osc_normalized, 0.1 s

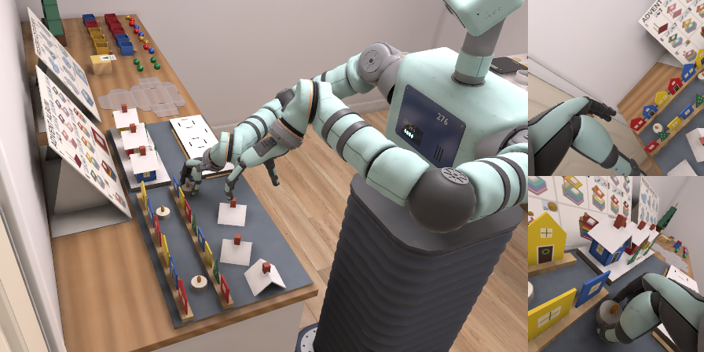R 524 -352 23, 30 8 -95, 26 -97 0, 20, tips 13 16 104, 13 62 105, 5 37 62. L 497 -4 283, 0 0 -100, -100 0 0, 81, tips 13 10 103, 18 -89 104, 3 -90 105. Base. Camera 813 634 849, -37 -70 -60, -91 41 8

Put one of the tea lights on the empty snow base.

[0.000, 0.000, 0.000, 0.000, 0.000, 0.000, 0.90, 0.003, 0.024, -0.006, 0.003, -0.021, -0.006, 0.000, 0.000, -0.010, 0.000, 0.000, 0.000, 0.000, 0.000, 0.000, -1.00, 0.000, 0.000, 0.000, 0.000, 0.000, 0.000, 0.000, 0.000, 0.000, 0.000, 0.000, 0.000]
